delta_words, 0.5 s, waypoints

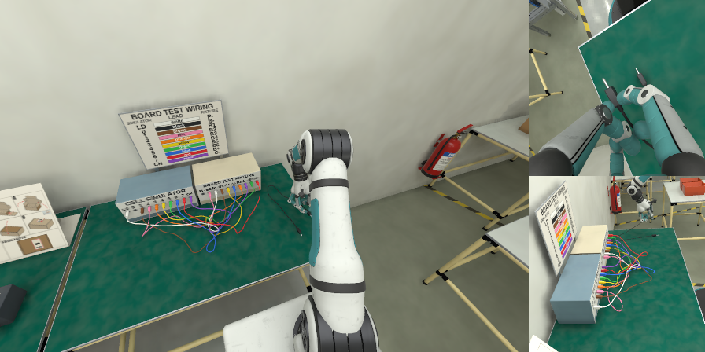R 193 756 584, 22 87 -44, -40 50 77, 39, tips 0 28 100, 11 -2 144, 16 22 109, -16 22 108, -12 -2 143. Base. Camera 1732, 0 68 73, 100 0 0

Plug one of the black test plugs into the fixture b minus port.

R up 3 away 1 tipaway 0 open 1t500501500i487501493m500500500r500500500l513501492 B500500500
